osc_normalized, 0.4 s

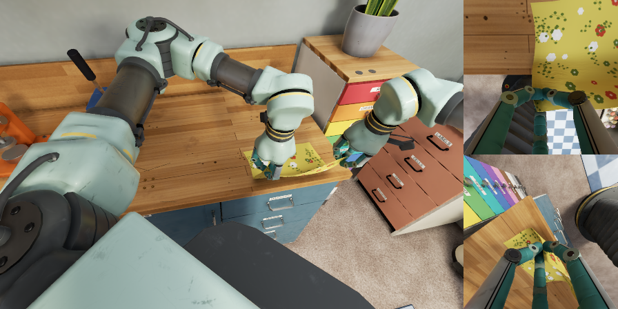R 569 -10 928, 13 12 -98, -96 27 -9, 0, tips 0 -5 148, 8 7 149, -7 2 148. L 408 151 928, 4 5 -100, 96 -26 3, 0, tips 0 9 143, 5 0 142, -5 -5 143. Camera 79 55 1374, 55 35 -76, 55 -83 1

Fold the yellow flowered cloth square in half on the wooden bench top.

[0.181, 0.204, -0.166, 0.025, -0.020, -0.001, 0.46, 0.000, 0.000, 0.000, 0.000, 0.000, 0.000, 0.000, 0.000, 0.000, 0.187, 0.205, -0.165, -0.070, 0.071, -0.002, 0.81, 0.000, 0.000, 0.000, 0.000, 0.000, 0.000, 0.000, 0.000, 0.000]
